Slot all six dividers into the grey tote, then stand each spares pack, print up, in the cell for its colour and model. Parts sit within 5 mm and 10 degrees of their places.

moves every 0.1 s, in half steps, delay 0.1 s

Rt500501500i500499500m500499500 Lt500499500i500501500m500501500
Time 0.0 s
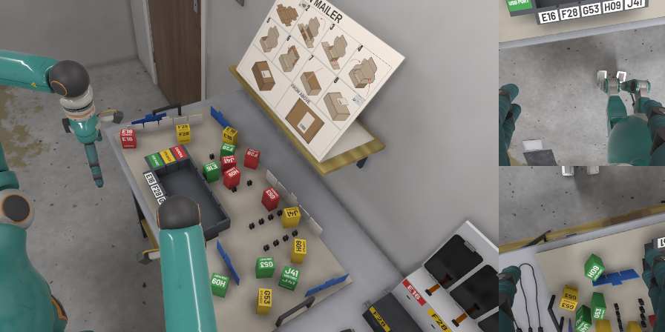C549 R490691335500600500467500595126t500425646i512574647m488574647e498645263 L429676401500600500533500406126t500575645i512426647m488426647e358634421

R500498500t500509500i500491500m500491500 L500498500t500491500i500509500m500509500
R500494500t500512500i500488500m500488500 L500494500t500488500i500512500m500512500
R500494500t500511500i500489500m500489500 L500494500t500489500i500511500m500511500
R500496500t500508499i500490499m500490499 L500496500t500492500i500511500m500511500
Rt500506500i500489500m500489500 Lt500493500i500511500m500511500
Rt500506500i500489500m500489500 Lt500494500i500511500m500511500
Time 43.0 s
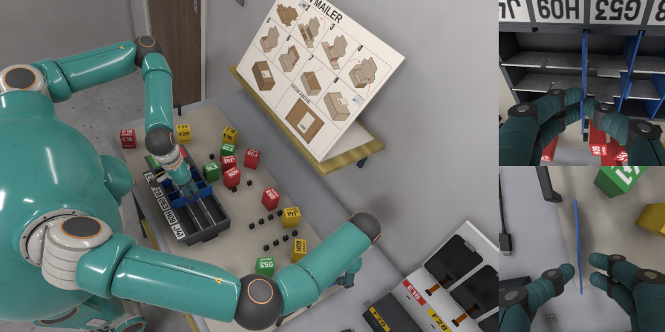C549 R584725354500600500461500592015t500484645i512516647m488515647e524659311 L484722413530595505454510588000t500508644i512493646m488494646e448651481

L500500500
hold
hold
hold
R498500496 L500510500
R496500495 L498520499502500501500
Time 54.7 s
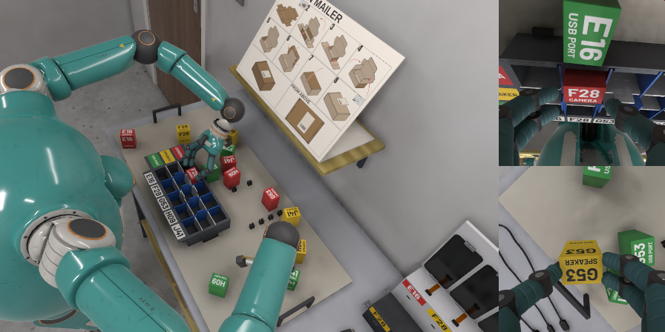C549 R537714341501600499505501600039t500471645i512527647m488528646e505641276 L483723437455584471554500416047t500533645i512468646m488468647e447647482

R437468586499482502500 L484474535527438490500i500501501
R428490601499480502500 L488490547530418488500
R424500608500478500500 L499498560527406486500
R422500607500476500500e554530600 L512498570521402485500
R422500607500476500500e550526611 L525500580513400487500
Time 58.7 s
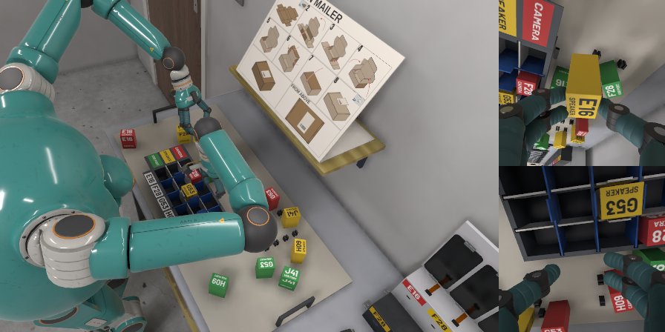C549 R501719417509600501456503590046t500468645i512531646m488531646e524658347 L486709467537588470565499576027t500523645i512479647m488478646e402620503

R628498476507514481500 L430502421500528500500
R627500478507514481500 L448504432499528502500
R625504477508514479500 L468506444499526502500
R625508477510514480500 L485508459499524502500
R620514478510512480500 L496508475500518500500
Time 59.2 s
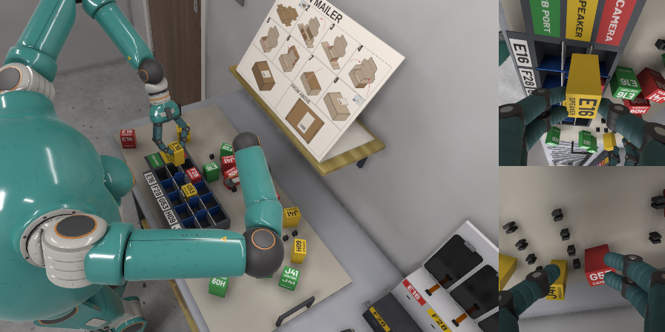C549 R536720410526596505469504595046t500468645i512531646m488531646e526657334 L468710446528588462581500558027t500523645i512479647m488478646e399617502

R606518482509510482500 L501506487500510500500
R575516487507508488500e500504488 L501502494497504501500
R547510491504506493500
R523504497 L500500500500500500500
R504502500501500498500
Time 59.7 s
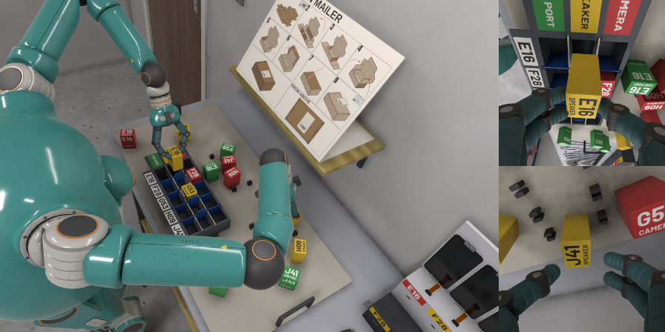C549 R561723406539592508478501598046t500468645i512531646m488531646e526658329 L467711442524588459586500551027t500523645i512479647m488478646e402618502

L500500500
hold
R498502499
R499508495 L497504501497500501500
R498516492 L495512501
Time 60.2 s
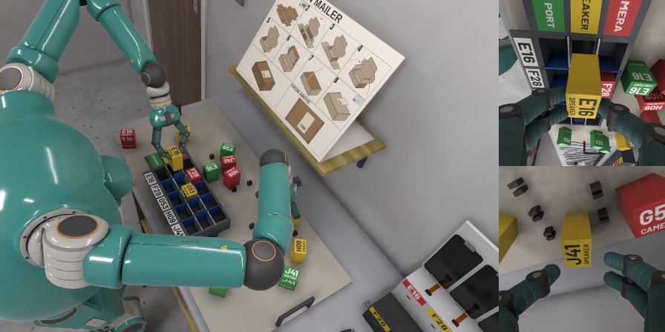C549 R561724406540591509478501597046t500468645i512531646m488531646e526658328 L467711442524588459586500551027t500523645i512479647m488478646e402618502

R499522495 L496526502
R498524499t500504500i500496500m500497500 L499538502499500502500
R500522500t500505500i500495500m500496500 L500546500
R500514500m500496500 L500550500
R500506500t500505500i500495500m500496500 L499546502
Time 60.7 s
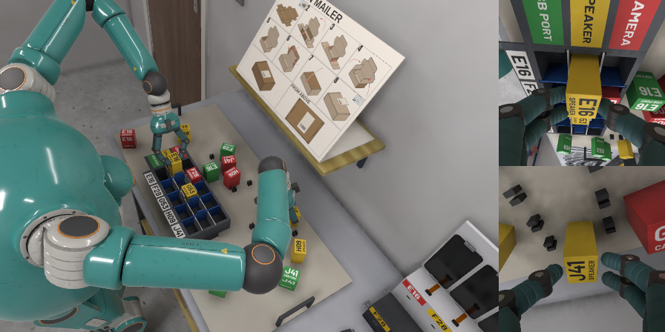C549 R561730405540591508478501597039t500472645i512527646m488528646e526661328 L467720443523587457586502551027t500523645i512479647m488478646e405622503

Rt500505500i500496500m500496500 L500540500
Rt500505500i500496500m500496500 L500530500
Rt500505500i500495500m500496500 L500518500t500491498i500508498m500507498e515500495
Rt500499500i500501500m500496500 Lt500497499i500503499m500503499e508496495
R500498500t500504498i500497499m500498499 Lt500501500i500499500m500499500
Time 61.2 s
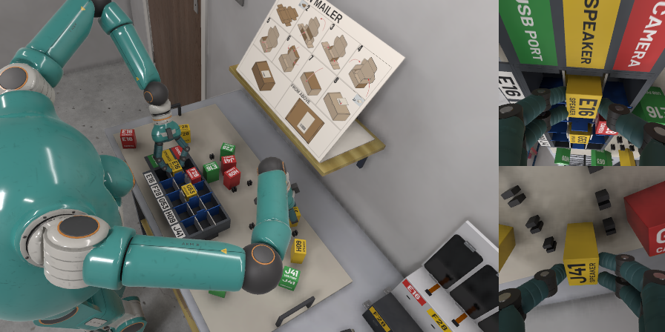C549 R561730405540591509478501597030t500476646i512524647m488524646e526661328 L467727443523587457586502551028t500523645i512479647m488478646e410626503

R500486500t500510497i500493498m500495499 Lt500502500i500497500m500498500
R500466500t500515495i500490497m500492498 L499498502t500502500i500496500m500496500
R494434499500494500500t500513496 L500484500501502498500t500503500i500495501m500495500
R481416496500486500500i500489497m500490497 L503468499504506498500t500504500i500494501
R457420491498466499500 L507458500510520492500t500509500i500490500m500491500
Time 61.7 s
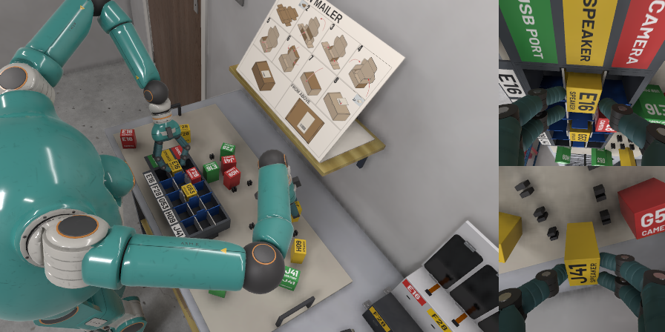C549 R560720405539591510475501597028t500478645i512523646m488523646e526658327 L467726443523588457587501550036t500528645i512475647m488474647e410625503

R429444486498442499500 L514460499515538486500t500507500
R405470483500420500500t500512496e491470425 L522474502524560479500
R388490480499404502500 L530490501529578475500
R381500480499398502500 L532498501531588475500t500501500
R381500480499396502500 L534498502531592475500e539502486
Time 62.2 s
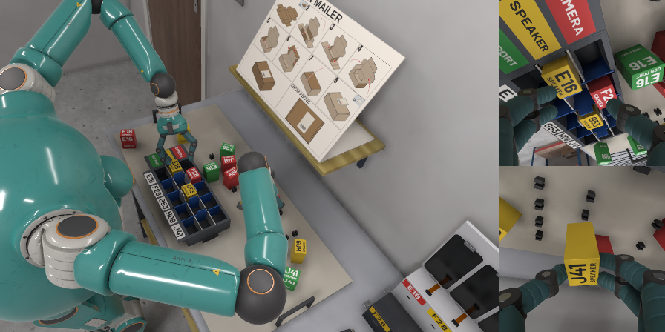C549 R540710401528591529427501568028t500478645i512523646m488523646e524649311 L471719443520591463598482509052t500535645i512466647m488466647e411623502

R380504479499396502500 L532498501530594476500e541504482
R380504482499398502500 L532498501528594480500e538506483
R388506485499404502500 L532498501527596481500e538506483
R400510487499414502500 L531502502526596483500e538508483
R428508492501436503500 L531502502524598487500e538510483
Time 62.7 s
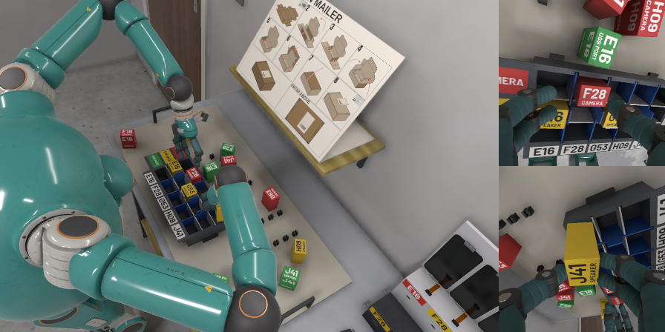C549 R505711396490592538403501474028t500478645i512523646m488523646e521647301 L480719444512596476555474421052t500535645i512465647m488466647e421624498

R456502495501460503500 L532496501523598488500e538510479
R479502497499480502500 L532498501522598490500e536510479
L532500501520598493500e537512478
R500502500 L532506501518600497500e540516475
L532510501517600499500
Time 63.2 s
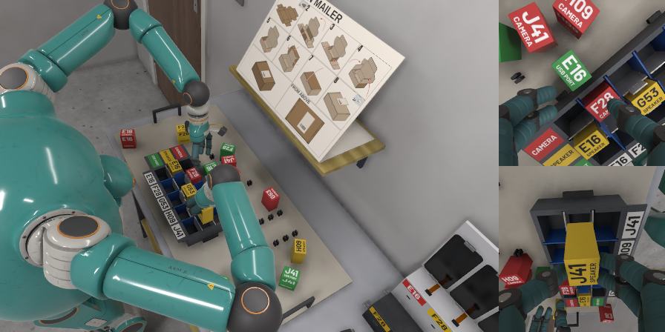C549 R496711395480592534414500449028t500478645i512523646m488523646e522649303 L489719444505599488469491406052t500535645i512465647m488466647e431627492

L530518501516594500500
L525524501513584501500
L521520501509562501500
L513512501506538501500
L504506500503518502500
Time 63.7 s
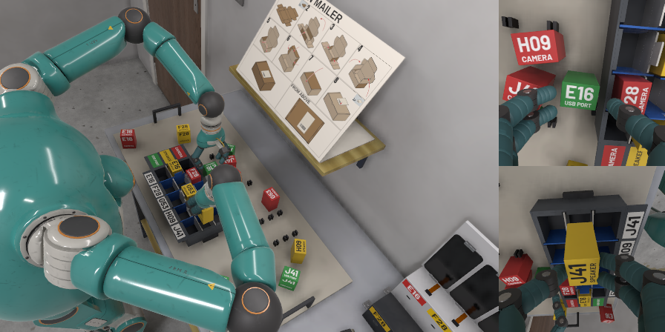C549 R496711395480592534414499450028t500478645i512523646m488523646e522649303 L496724445501600498413500450052t500535645i512465647m488466647e440634486

hold
hold
R500504504501500503500 L501508503
R500512507500498504500 L500514504499500497500
R499526506498498503500 L501518503
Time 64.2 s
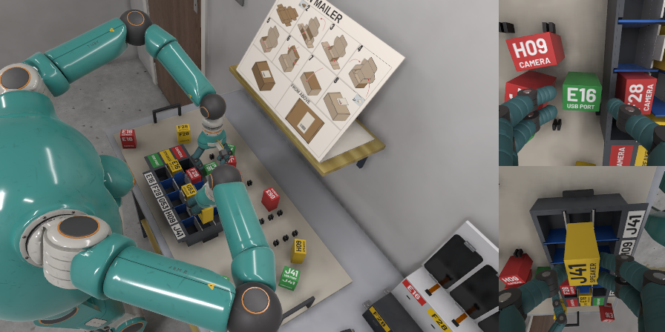C549 R496712396478591534414499450028t500478645i512523646m488523646e522649303 L496725445500600499411500454052t500535645i512465647m488466647e441635486

R499538502499500502500 L500516500t500496500i500504500m500504500
R500546500 L500512500t500495500i500505500m500505500e505500496
R502550501 L500508500t500495500i500505500m500505500
R500548500 Lt500495500i500505500m500505500
R500542500 Lt500495500i500505500m500505500
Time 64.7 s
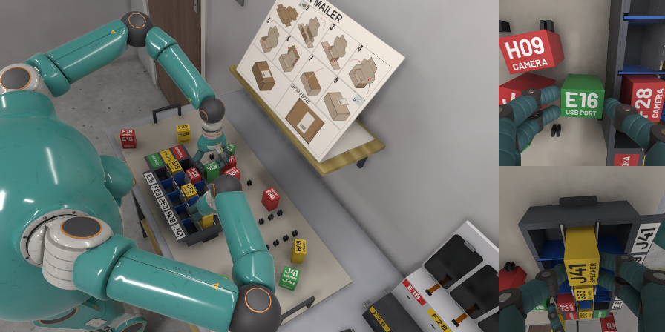C549 R496723397477591534414497449028t500478645i512523646m488523646e522655305 L496728445501600499411500454044t500531645i512470647m488470647e442636486

R500530500 Lt500501500i500505500m500501500
R500518500t500509497i500492498m500493498 Lt500495499i500503499m500503499
Rt500503499i500497499m500497499 Lt500490497i500506498m500507498
Rt500499500i500501500m500501500 L500498500t500485496i500509498m500510498
R500498500t500498500i500502500m500502500 L500486500i500509498
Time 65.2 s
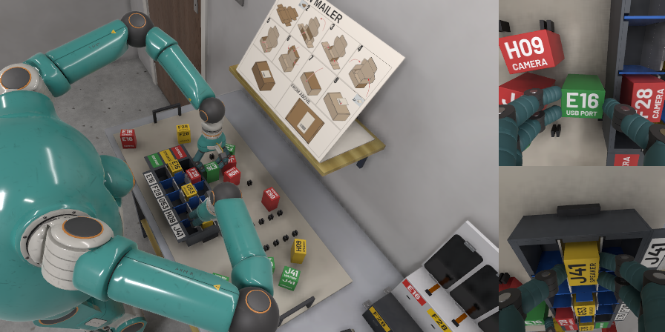C549 R496729396477591534414497449029t500477645i512523646m488523646e522659305 L496728445501600499411500454040t500530645i512472646m488472646e442636486

R500494500t500497500i500503500m500503500 L500466500i500510498m500510498
R502482501500502500500t500496500i500504500m500504500 L498434499500498500500
R505470503498506499500t500496500m500504500 L492408498500492500500
R521462512494520499500t500489500i500510500m500511500 L478406494500474500500
R542462523489538498500t500490500i500509500m500509500 L461422491499454502500e467442504
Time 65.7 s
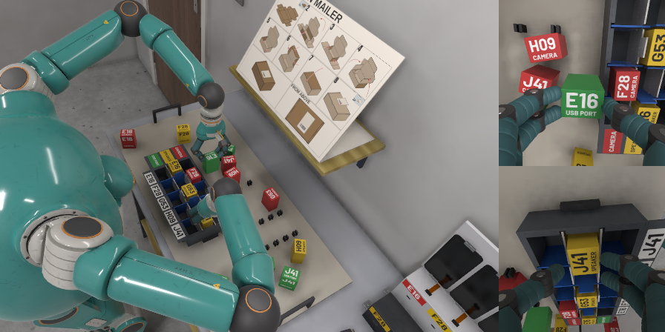C549 R497725397478592534413497451038t500473645i512527647m488528646e523657305 L496715445501600499412501452039t500529645i512472646m488472647e439629487

R567474535487558499500e510476538 L446450489499434502500e464446506
R585490546486576496500 L434476486500418500500e463456508
R591500550489586496500 L429494483500410500500e465464507
R595500552493590491500t500499500 L428500485499408502500e466466506
R598502551499590490500 L428504485499408502500e469470505
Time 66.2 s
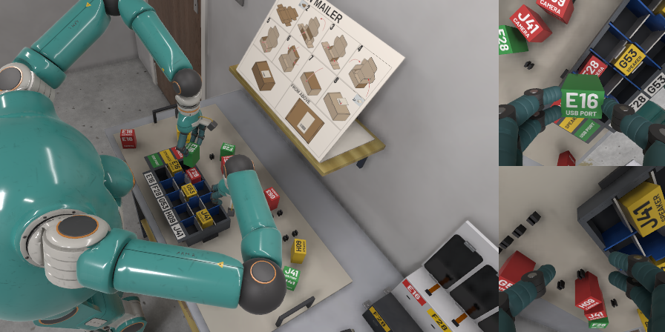C549 R515720406499595530400497506056t500463645i512536647m488536646e525653316 L481704442501600500457500410039t500529645i512472646m488472647e429616488

R595508552503588490500 L426512484500408500500e473474502
R590514549511584490500 L430522484500412500500e481480500
R581516544513574489500 L440526487498422499500e488486497
R557520529511554493500 L457526491499442502500
R537510520509534493500 L474514494499464502500
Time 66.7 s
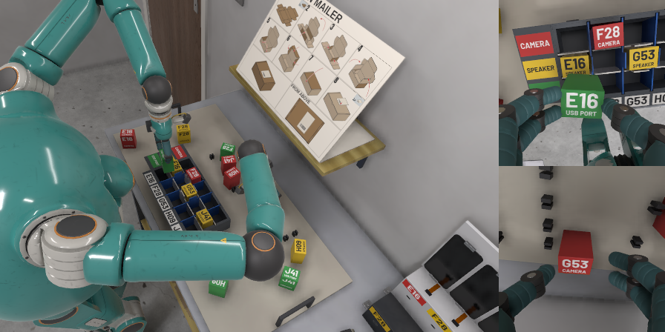C549 R542723420530593523437501577057t500463645i512536647m488536646e526657332 L460708438501600499540499408039t500529645i512472646m488472647e423609489

R516506507505516496500 L486508496500482500500
L496502500500494500500
R500500500
hold
R500502500 L500502500
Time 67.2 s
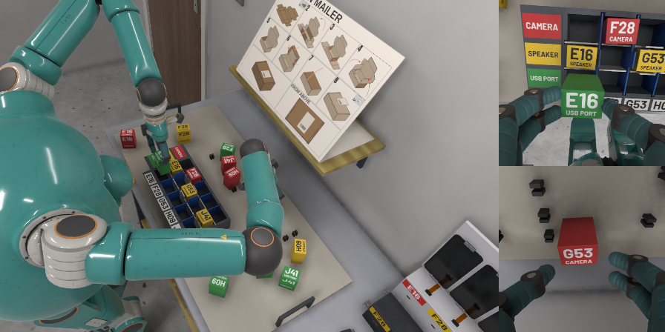C549 R545724422534591522445500584057t500463645i512536647m488536646e526658335 L458710437501600499550499414039t500529645i512472646m488472647e422609489

R501510498 L498506499501500503500
R503518495 L497512501500500504500
R503522495 L497524501
R501522498t500504500i500496500m500496500 L500536500
R499520502t500505500i500495500m500495500 L500546500
